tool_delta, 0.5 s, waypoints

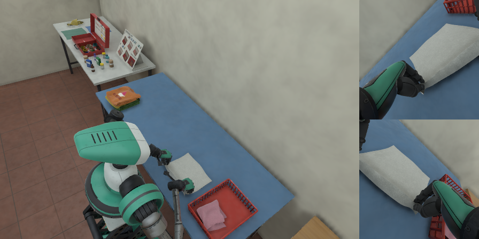R 133 1340 734, 2 100 3, 76 -4 65, 0, tips 15 35 125, 22 50 125, 4 52 126, -13 47 122, -28 49 109. L 7 1341 925, 2 100 3, -88 3 -48, 0, tips 15 -37 125, 22 -51 126, 3 -48 126, -13 -47 122, -27 -49 110. Base. Camera 1395, 5 70 71, 100 -7 0

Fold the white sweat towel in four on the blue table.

R497519476500500497499t505541477i497477488m501489494r500500500l500500500 L499481476501501502500t505459477i496523488m502511493r500500500l500500500 B500500500
